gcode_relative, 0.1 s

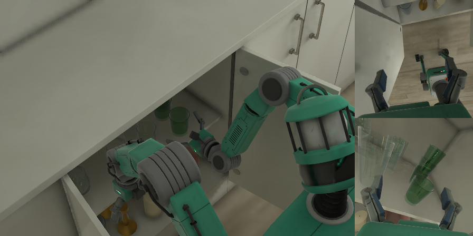R 691 -196 95, 99 -8 -10, -5 -96 27, 116. L 512 186 230, 0 0 -100, 0 -100 0, 116. Base. Camera -218 709 1600, 47 -46 -75, -73 -69 -3

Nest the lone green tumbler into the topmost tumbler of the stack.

T1 G91 G1 X-3.9 Y-6.4 Z-2.5 A3.5 B-2.4 C-2.2 S116.0
